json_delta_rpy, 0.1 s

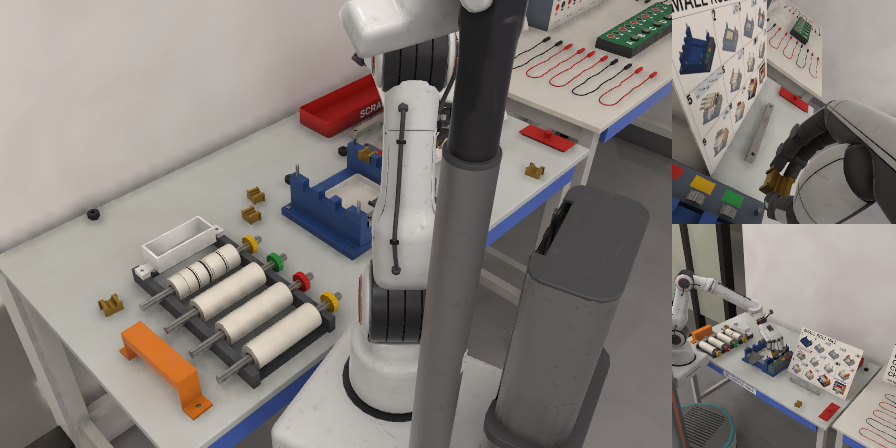R 262 -560 969, -2 -5 -100, -35 -94 5, 24, tips 22 45 175, 33 90 177, 9 90 177, -14 60 80, -31 59 73. Base. Camera -212 651 1762, 39 -67 -63, -86 -50 0

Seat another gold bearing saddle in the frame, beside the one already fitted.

{"arm": {"position": {"x": 21.0, "y": 6.2, "z": -5.9}, "rotation": {"roll": -0.1, "pitch": -0.1, "yaw": 1.3}, "grip": 0.07}}
